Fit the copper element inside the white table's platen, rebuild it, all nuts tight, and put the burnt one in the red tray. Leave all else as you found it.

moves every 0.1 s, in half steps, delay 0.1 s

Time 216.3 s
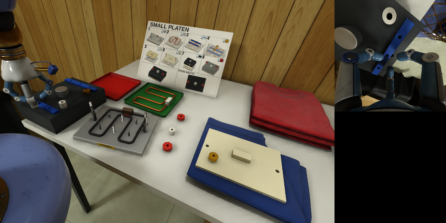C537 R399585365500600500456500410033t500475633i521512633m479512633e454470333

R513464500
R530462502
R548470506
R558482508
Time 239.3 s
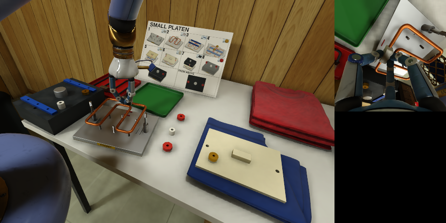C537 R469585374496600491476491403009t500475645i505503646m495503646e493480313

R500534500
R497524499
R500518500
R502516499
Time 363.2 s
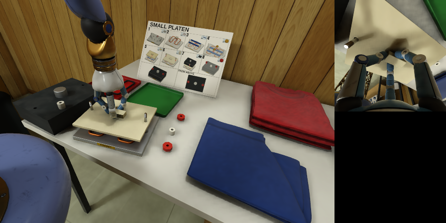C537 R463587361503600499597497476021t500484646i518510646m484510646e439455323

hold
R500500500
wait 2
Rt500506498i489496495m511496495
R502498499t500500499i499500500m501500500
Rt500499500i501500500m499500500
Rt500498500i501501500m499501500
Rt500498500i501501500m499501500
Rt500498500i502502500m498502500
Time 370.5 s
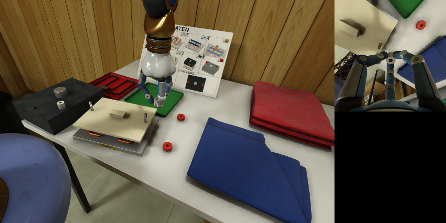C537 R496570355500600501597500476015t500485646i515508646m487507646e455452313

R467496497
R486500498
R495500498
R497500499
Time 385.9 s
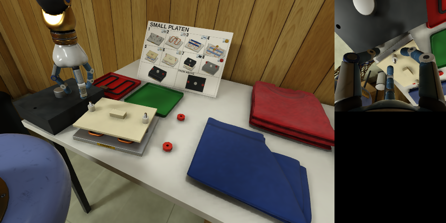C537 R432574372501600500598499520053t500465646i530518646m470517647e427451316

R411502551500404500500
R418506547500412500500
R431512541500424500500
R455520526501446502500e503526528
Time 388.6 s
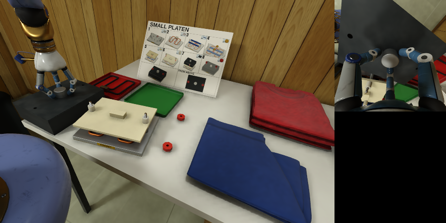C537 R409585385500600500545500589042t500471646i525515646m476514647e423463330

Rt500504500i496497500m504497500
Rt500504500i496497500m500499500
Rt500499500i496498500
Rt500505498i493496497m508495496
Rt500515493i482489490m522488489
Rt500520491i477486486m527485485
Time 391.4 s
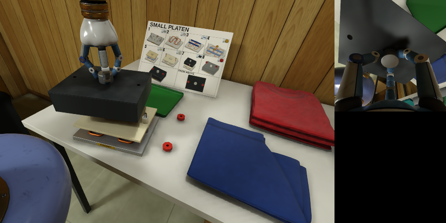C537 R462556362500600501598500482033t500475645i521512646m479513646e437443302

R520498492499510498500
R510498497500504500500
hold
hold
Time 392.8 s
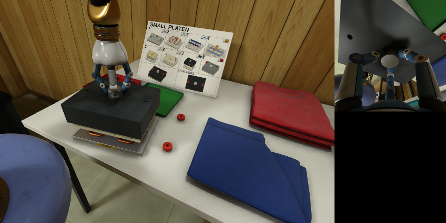C537 R467568360500600499596499473033t500475645i521512646m479512646e440447310

R499530498
R499516498
R500504500
hold
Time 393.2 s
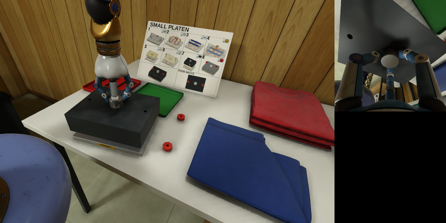C537 R466576360500600499596499473033t500475645i520512646m479512646e441450315

hold
hold
R500498500
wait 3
R499498498
R499502498500498500500
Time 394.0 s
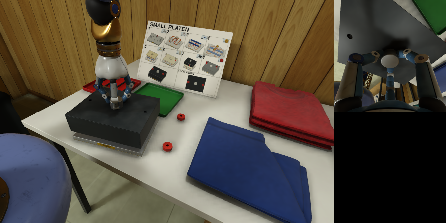C537 R466576360500600499596499473033t500475645i520512646m479512646e441450315

R499504498
R500504500
R500502500
hold
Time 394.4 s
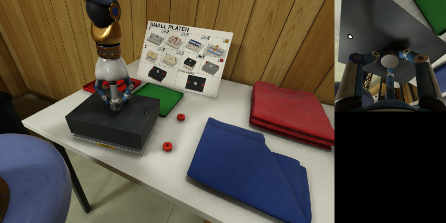C537 R466578360500600499597499474033t500475645i520512645m479512646e441451316

hold
hold
hold
R500508500
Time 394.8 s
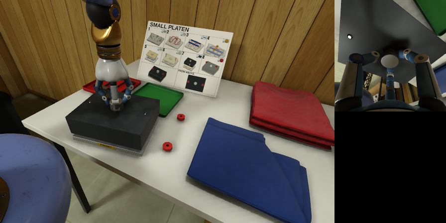C537 R466578360500600499597499474033t500475645i520512645m479512646e441451316

R500518500
R504514503
R508502503
R508494503
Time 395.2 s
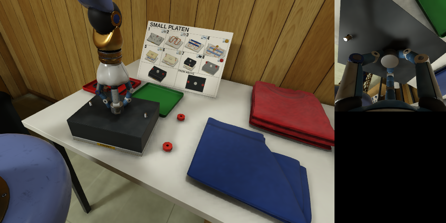C537 R467581360500600499597499474032t500475645i520512645m479512646e442453318

R504496503
R497496499502500499500
R490496494
R488496495
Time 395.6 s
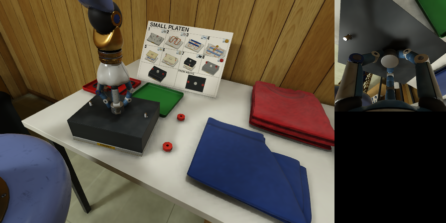C537 R467581360500600499597499475032t500475645i520512645m479512646e442453318

R494496497
R500496500
R505496502
hold
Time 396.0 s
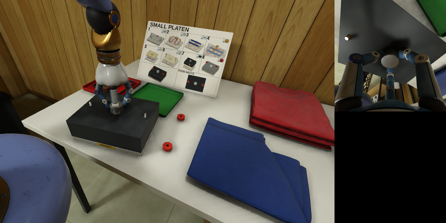C537 R466581360501600499597499475032t500476645i520512645m479513646e442452318

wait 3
R500498500
hold
hold
R500500500t500519492i475487486m526484485
R500498500t500507497i491495496m509494496
Rt500499500i501500500m500500501
Rt500499500i501501500m499500500
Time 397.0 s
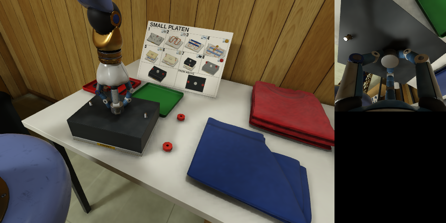C537 R467581360500600499597499475034t500475646i521513646m478513646e442453318

Rt500499500i501501500m499501500
Rt500498499i501501499m499501499
Rt500494500i505503500m494503500
Rt500492500i507504500m492504499
Rt500494501i506503501m494503500
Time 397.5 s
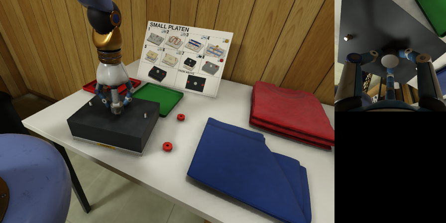C537 R467581360501600499597499475041t500471645i524514646m475515646e442452318

hold
hold
Ri501500500
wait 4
R500478500t500504500i496498500m504498500
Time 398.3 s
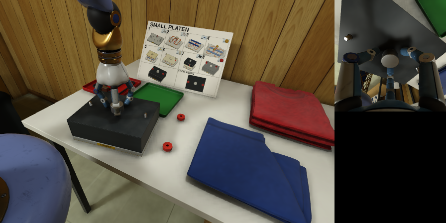C537 R467581360501600499597499474054t500465646i530517646m470517646e442452318

R504454500500496500500
R526444507500482500500t500504500
R554448517500466500500t500506499i492495498m508496498
R581468525498456501500t500501500i499500500m501499500
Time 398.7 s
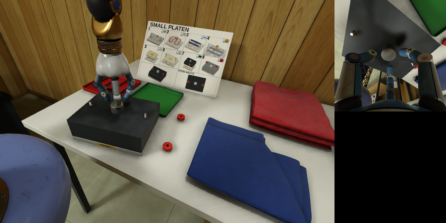C537 R470572361500600500599499483045t500469646i526515646m473515646e444449313

R594488530498452501500t500506498i492495497m508495497
R602498530500452500500t500498501i503502501m498501501
R602498530502452499500
R599498530502452499500
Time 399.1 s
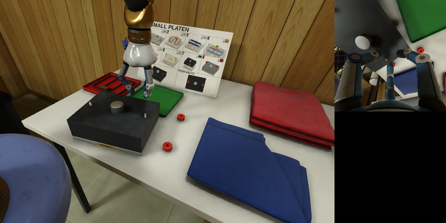C537 R488569367500600499599501514035t500473645i521512645m478512645e453453316

R599502530502452499500
R597512531502452499500
R591526527502452499500
R570554522502452499500
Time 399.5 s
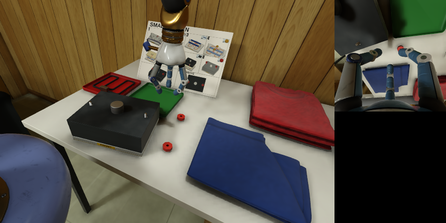C537 R509570374499600499587501549043t500470647i526515646m475515646e467462320

R546580514501454497500
R525590509501458497500
R511582503502462499500
R503562501502472499500
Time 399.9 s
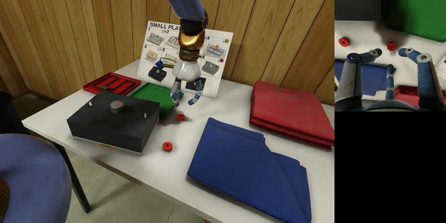C537 R520585377499600499566501575043t500470647i526515646m475515646e478476325

R498542501502484499500
R498522501502492499500
R500508500
R499502498
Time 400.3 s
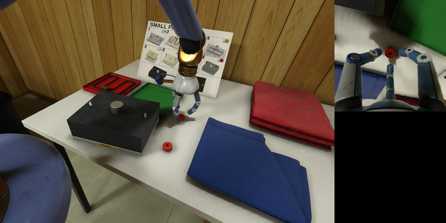C537 R521595377500600500554501584043t500470647i526515646m475515646e481481327

hold
hold
R500500500
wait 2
R500514500
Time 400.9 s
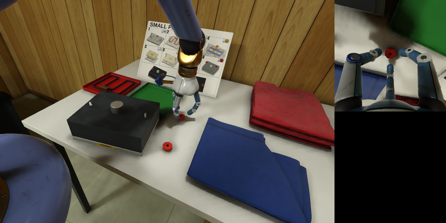C537 R521595377500600500554500584043t500470647i526515646m475515646e481482327

R503526501
R503530501
R500524500
R499514498
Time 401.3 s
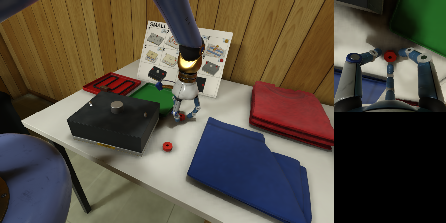C537 R521600377500600500554500584043t500470647i526515646m475515646e482485328

R500504500
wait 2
Rt500505500i496497500m504498500
hold
Rt500505500m504498500
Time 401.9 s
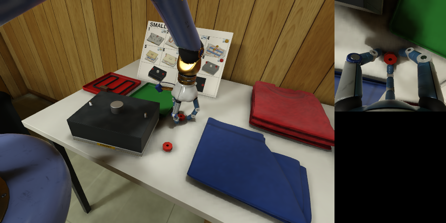C537 R521601377500600500554500584042t500471647i525515647m475514646e482486328

Rt500505500i496498500m504498500
Rt500505500i496498500m504498500
Rt500505500i496498500m504498500
Rt500505500i496498500m504497500
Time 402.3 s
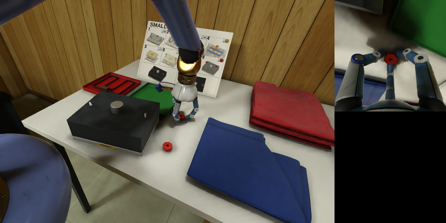C537 R521601377500600500554500584030t500478647i520512647m480512646e482486328

Rt500503499i497498499m503498499
Rt500507496i491495495m509495495
Rt500512494i485491492m515491492
Rt500513494i484491491m516490491
hold
Rm515491492
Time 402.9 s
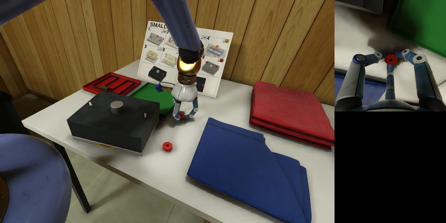C537 R521601377500600500554500584025t500480646i518510646m482510646e482486328

hold
hold
R500480500500488500500
R500460500500470500500
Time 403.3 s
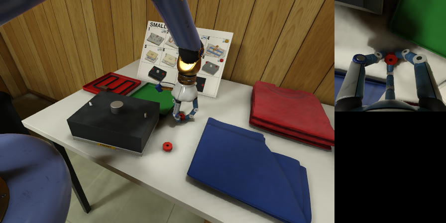C537 R521601377500600500553500585025t500480646i518510646m482510646e482486328

R499442498500436500500
R495434496500406500500
R492430493500390500500
R488430490497386499500
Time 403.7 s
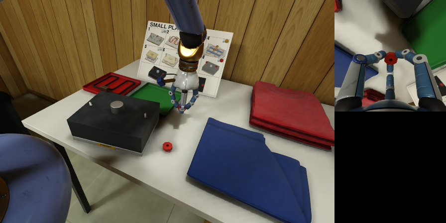C537 R520586377500600501491499600025t500480646i518511646m482510646e483476321

R482434487497386499500
R475440482498388501500i485491493m516492492
R463452472498388501500
R453466466500386500500
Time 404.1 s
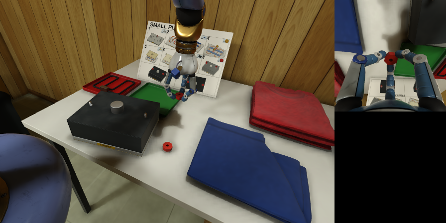C537 R516575373500600500426500568025t500480646i518510646m482510646e483469314

R447478462500386500500
R446484461498386501500
R445486459497388499500
R445486459497388499500
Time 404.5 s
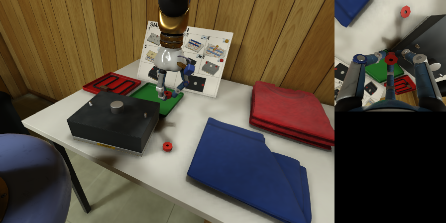C537 R504570365500600500401500489025t500481646i518510646m482511646e482460303

R443486460498386501500
R446488461496390502500
R457494469498410501500
R470500477498436501500
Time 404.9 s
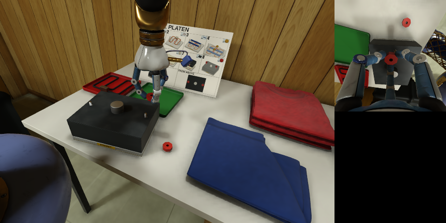C537 R493567357501600500440501420025t500481646i518510646m482511646e480455294

R485502488499464503500
R493500495499486503500
hold
hold
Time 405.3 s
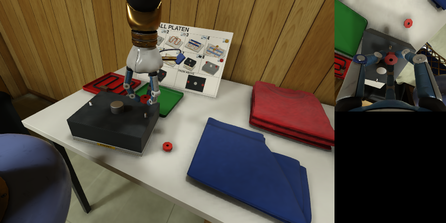C537 R489567354500600500461500408025t500481646i518510646m482511646e481454291

hold
R500500500500500500500
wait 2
R500520500
R499540503
R499546503
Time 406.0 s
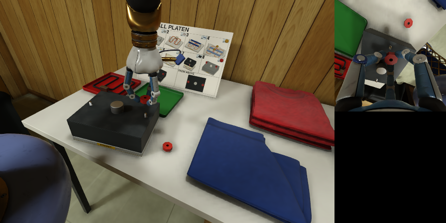C537 R489570354500600500460500408025t500481646i518510646m482511646e483456293

R499540503
R498530501
R500520500
hold
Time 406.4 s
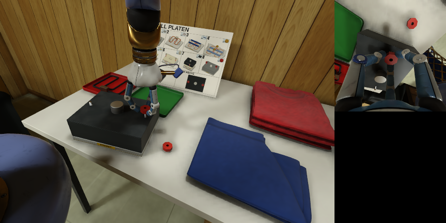C537 R489578355500600500460500408025t500481646i518510646m482511646e485459296

R500502500
Ri484492492
hold
hold
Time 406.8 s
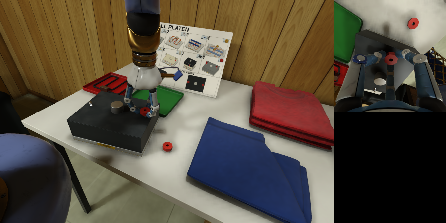C537 R489579355500600500460500408025t500481646i518510646m482511646e485459296

R500506500
R500510500
R500508500
hold
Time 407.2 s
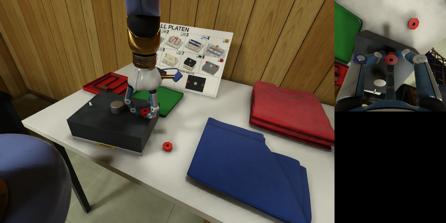C537 R489580355500600500460500408025t500481646i518511646m482511646e485460297

hold
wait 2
R500502500500516500500t500513494i482491491m517491491
R500502500500532500500i481490490m518491491
R500502500500544500500
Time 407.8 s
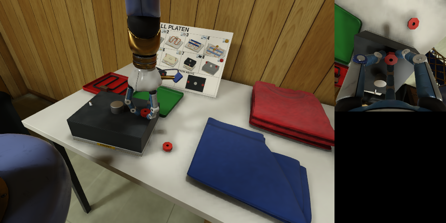C537 R489580355500600500456500410025t500481646i519510646m483511646e485460297

R500502500500556500500i481491490m517490491
R502502499500582500500
R502502499500604500500
R501500497502614499500
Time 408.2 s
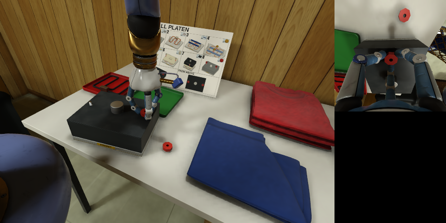C537 R490580354500600500422500437024t500481646i519509646m483512646e482458300

R501500497502616499500
R501502497501616502500i480493490m517488490
R501502497501616502500
R499500498500616500500
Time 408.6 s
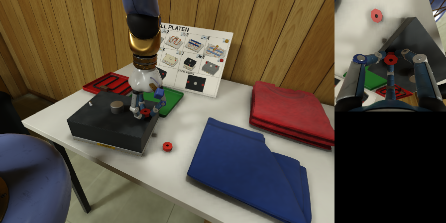C537 R490581354500600500401500517024t500481646i519509646m483511646e475455303

R499502498500616500500
R499502498501616502500
R499500498501616502500
R499502498500614500500
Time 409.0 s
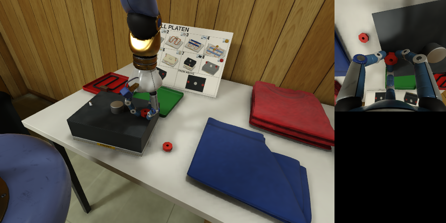C537 R490581354500600500449500586024t500481646i518511646m482511646e468454307

R497502499500614500500
R497500499501616502500
R498502501501616502500
R498502501500614500500
